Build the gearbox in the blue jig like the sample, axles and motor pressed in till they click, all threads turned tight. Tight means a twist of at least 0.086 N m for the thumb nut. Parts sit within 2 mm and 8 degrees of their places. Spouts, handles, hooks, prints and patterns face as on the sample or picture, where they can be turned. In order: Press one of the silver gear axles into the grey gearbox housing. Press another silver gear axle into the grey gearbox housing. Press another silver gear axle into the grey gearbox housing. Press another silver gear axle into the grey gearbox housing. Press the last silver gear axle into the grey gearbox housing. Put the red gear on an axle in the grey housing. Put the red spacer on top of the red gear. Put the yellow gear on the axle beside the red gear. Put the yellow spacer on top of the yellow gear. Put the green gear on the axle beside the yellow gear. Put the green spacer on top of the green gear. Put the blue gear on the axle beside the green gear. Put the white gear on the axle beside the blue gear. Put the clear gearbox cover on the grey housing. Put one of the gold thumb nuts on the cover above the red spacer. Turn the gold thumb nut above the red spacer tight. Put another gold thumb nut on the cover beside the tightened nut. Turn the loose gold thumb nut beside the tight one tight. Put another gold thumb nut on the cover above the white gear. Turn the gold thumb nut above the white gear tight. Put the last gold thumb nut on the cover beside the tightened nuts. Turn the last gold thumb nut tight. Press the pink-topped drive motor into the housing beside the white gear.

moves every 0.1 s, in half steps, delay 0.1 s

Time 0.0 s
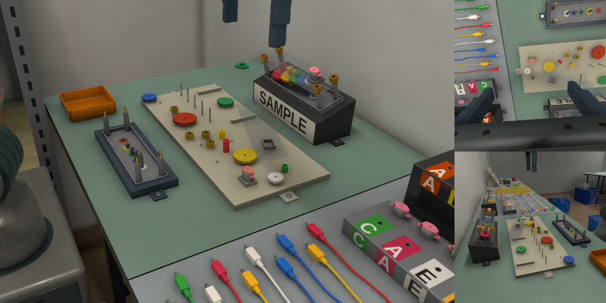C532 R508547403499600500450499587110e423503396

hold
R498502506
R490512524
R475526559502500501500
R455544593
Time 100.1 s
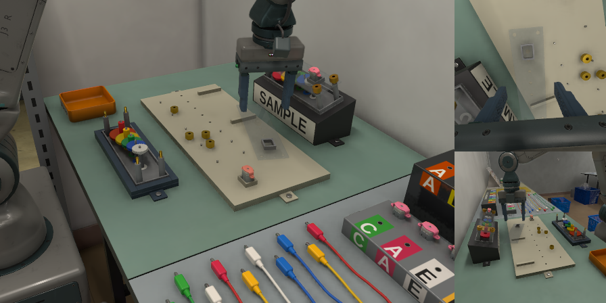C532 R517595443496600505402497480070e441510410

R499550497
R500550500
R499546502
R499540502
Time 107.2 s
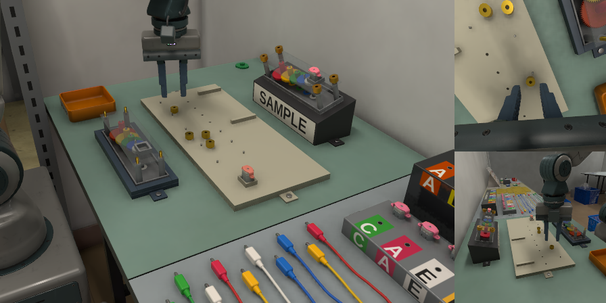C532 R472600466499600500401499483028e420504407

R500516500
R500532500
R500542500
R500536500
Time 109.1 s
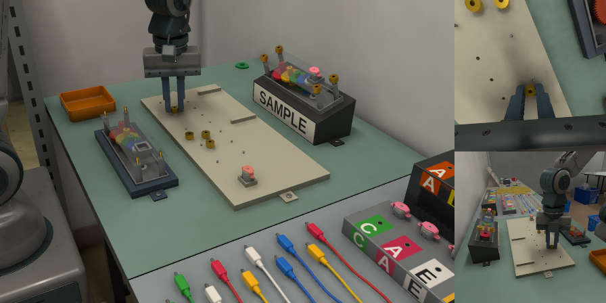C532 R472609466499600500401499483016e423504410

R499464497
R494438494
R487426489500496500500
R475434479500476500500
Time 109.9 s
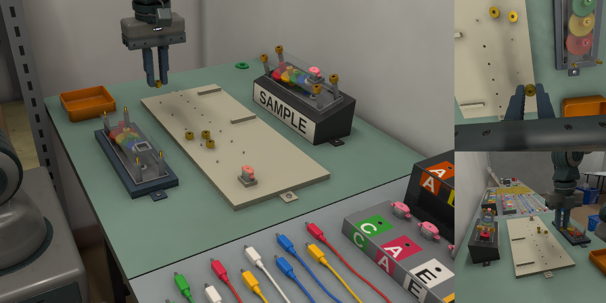C532 R463591460499600500415499447016e409502400

R455498463500398500500
R455500463500396500500
R455500463500396500500
R455500463500398500500
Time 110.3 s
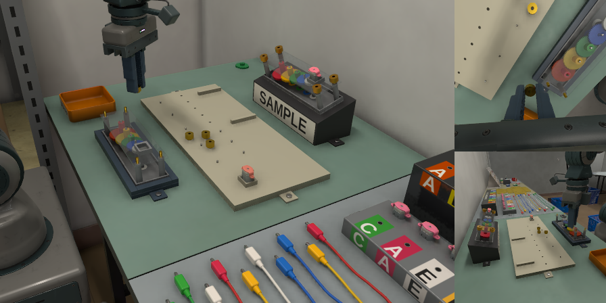C532 R454591452499600500472500404016e399502393

R455502463500402500500
R460504466500410500500e464508463
R466506470500424500500
R474512477498454499500
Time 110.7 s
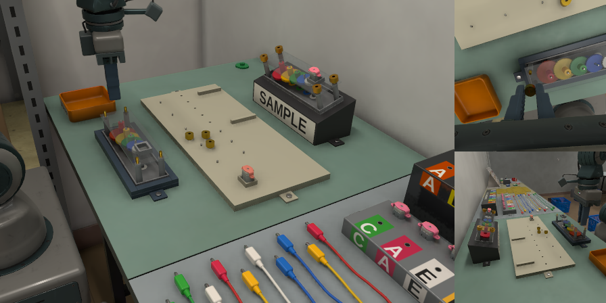C532 R446592444499600501538501408016e391503384

R480518483498480499500
R490514491
R497506497
hold
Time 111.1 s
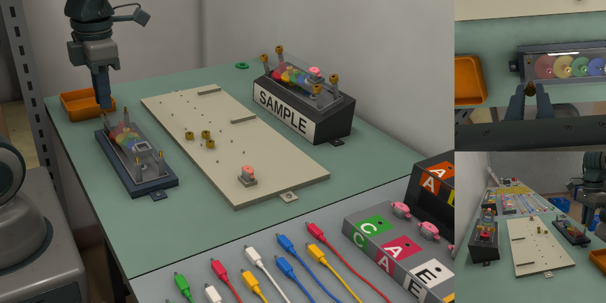C532 R442594441500600500552500414016e388504380

hold
R500506500
R499514497
R499518497
R500514500
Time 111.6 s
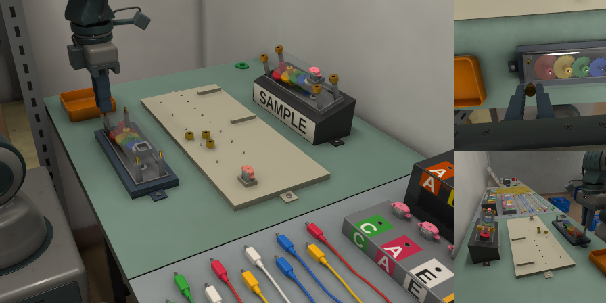C532 R442596441499600500551500414016e388504381

R500508500
R500502500
hold
hold
R500500500502550501500
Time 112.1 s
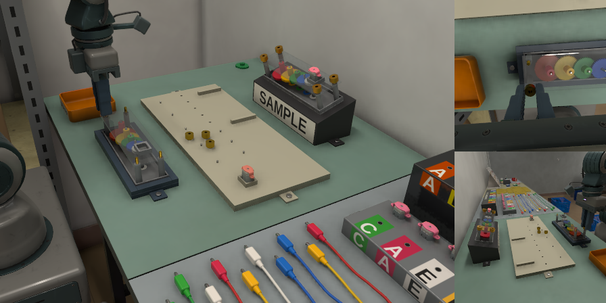C532 R442598441499600500551500414016e389504381

R500500500502600501500
R500500500500624500500
R500500500500624500500
R502500501500626500500e477502524
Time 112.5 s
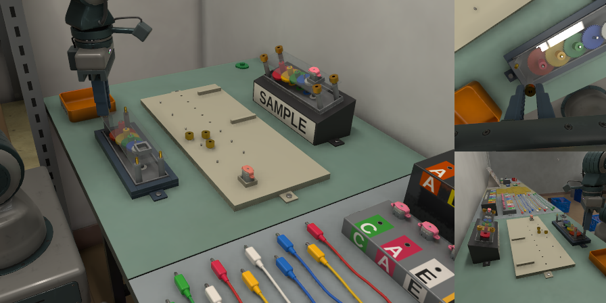C532 R442598441499600500498500400016e386504383

R500500500500626500500
R502500501500626500500
R500500500500624500500
R502500501500624500500e476506528
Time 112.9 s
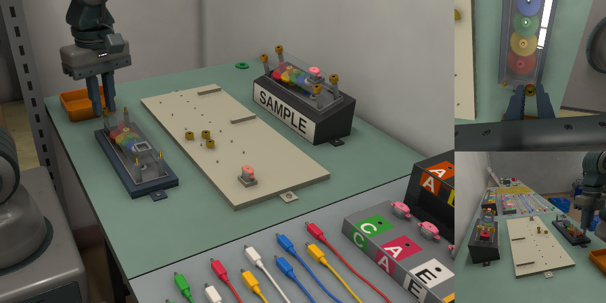C532 R442598441499600500420500440016e382505388

R502500501500616500500
R502500501500576500500
hold
R500500500
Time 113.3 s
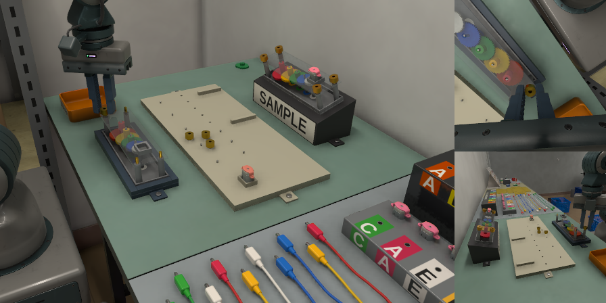C532 R442598441499600500401499511016e378506392

R500500500500500500500
hold
hold
R500500500500500500510
R500500500500500500507
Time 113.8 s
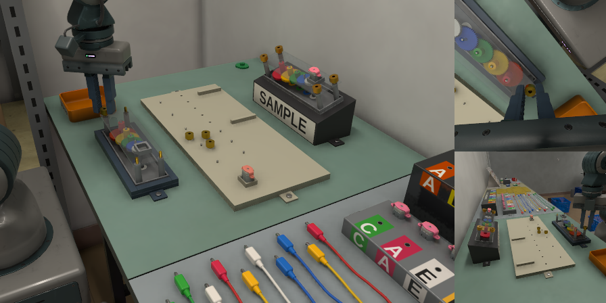C532 R442598441499600500401499514025e378506393

hold
hold
R500500500500492500500
R500498500500450500500
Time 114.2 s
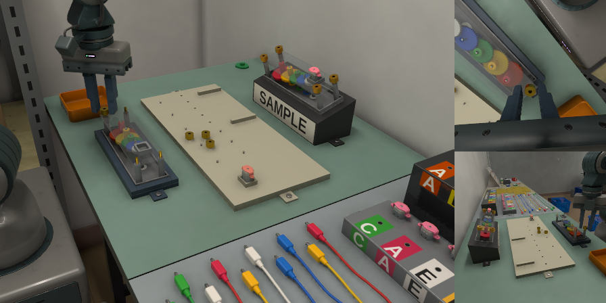C532 R442598441499600500401499513023e378506393

R501496498500406500500
R501498498500380500500e520496477
R500500500500376500500
R500500500500374500500
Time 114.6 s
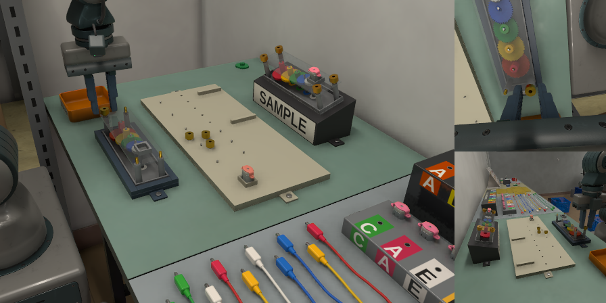C532 R442597441499600500414499449023e381505389

R501500498500374500500
R500500500500374500500
R500500500500376500500
R500500500500376500500e518498485
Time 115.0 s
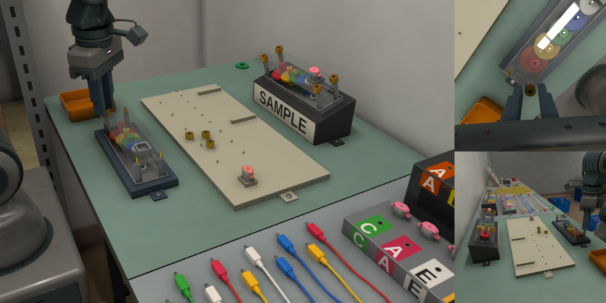C532 R442597441499600500487500401023e386504384

R500500500500380500500
R500500500500406500500
R500500500500436500500
R500500500500462500500e513500487
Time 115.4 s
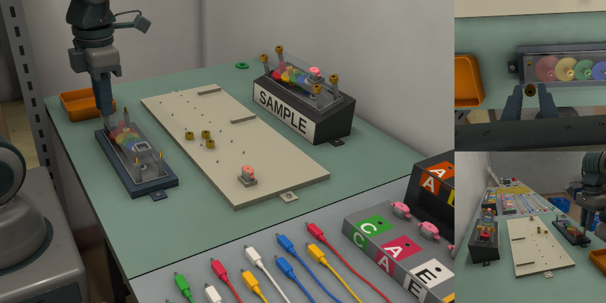C532 R442597441499600500558500418023e389504381

R500500500500476500500e521500481
R501498498500484500500e526500477
R500500500500486500500e528500478
R500500500500486500500e528502478
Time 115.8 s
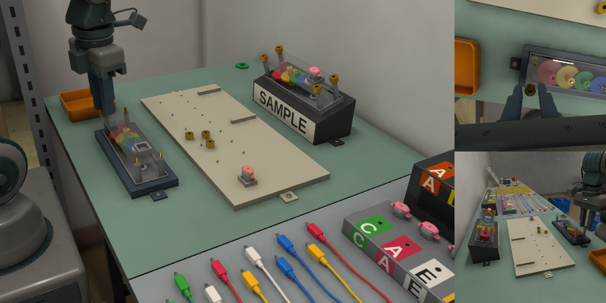C532 R442597441499600500571500430023e393504377

R500500500500486500500e530502478
R500498500500486500500e530502478
R500500500500486500500e530504478
R500500500500486500500e530504478
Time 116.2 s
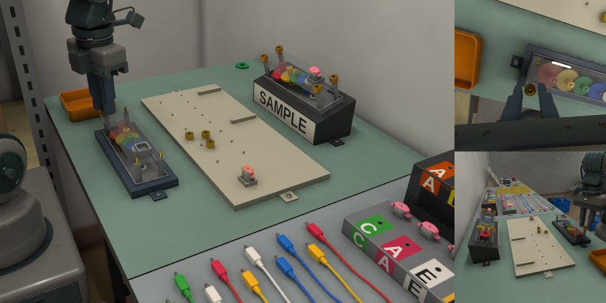C532 R442597441499600500578501438023e399504373

R500500500500486500500e532504479
R500502500500486500500e531504481
R500504500500486500500e533506481
R500502500500486500500e533506481
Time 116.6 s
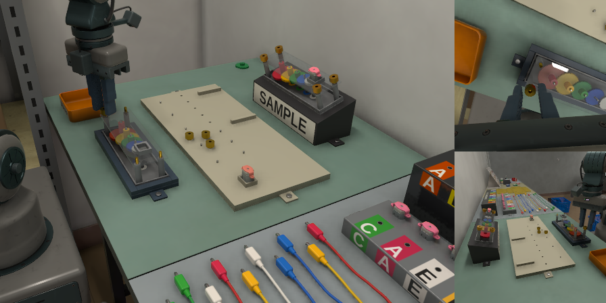C532 R442598441499600500584501446023e406505369

R500500500500486500500e531506483
hold
hold
hold
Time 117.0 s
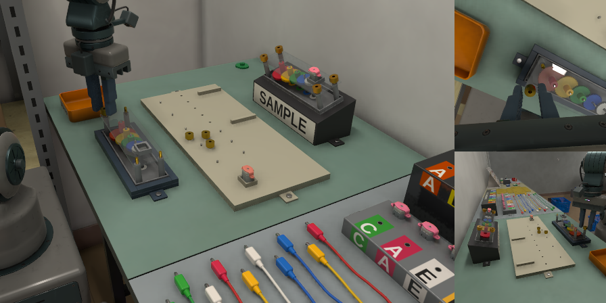C532 R442598441499600500588501453023e412506366

R500500500500500500492
Re510502495
R500500500500500500493
hold
R500500500500526500500e501502498
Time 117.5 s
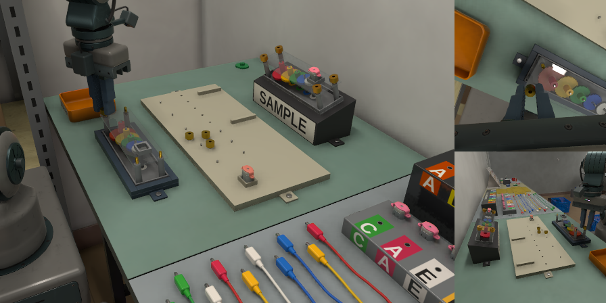C532 R442598441499600500588500453015e413507365

R500500500500574500500
R500500500500610500500
R500500500500624500500
R500500500500626500500
